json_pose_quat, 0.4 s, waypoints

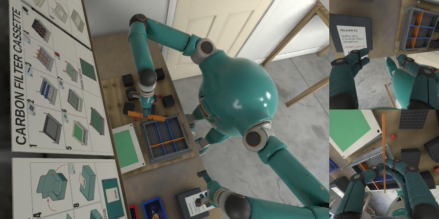R 440 -95 124, 9 24 -97, -51 -82 -26, 0, tips 0 -8 145, 12 9 146, -12 8 147. L 367 297 186, -1 -33 -94, -14 -93 33, 67, tips 0 43 145, 12 -42 147, -12 -42 147. Base. Camera 608 233 1004, -27 -33 -91, -90 42 11
{"right": {"position": [0.440, -0.095, 0.124], "rotation": [0.131, -0.955, 0.268, -0.011], "gripper": 0.000, "thumb": [0.000, -0.008, 0.145], "index": [0.012, 0.009, 0.146], "middle": [-0.012, 0.008, 0.147]}, "left": {"position": [0.367, 0.297, 0.186], "rotation": [0.167, 0.984, -0.068, 0.007], "gripper": 0.067, "thumb": [0.000, 0.043, 0.145], "index": [0.012, -0.042, 0.147], "middle": [-0.012, -0.042, 0.147]}, "base": [0.000, 0.000, 0.000]}

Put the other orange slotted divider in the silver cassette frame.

{"right": {"position": [0.385, -0.027, 0.118], "rotation": [0.164, -0.982, 0.093, -0.011], "thumb": [0.000, 0.004, 0.140], "index": [0.012, 0.002, 0.143], "middle": [-0.012, -0.003, 0.143]}, "left": {"position": [0.368, 0.297, 0.186], "thumb": [0.000, 0.042, 0.146]}}
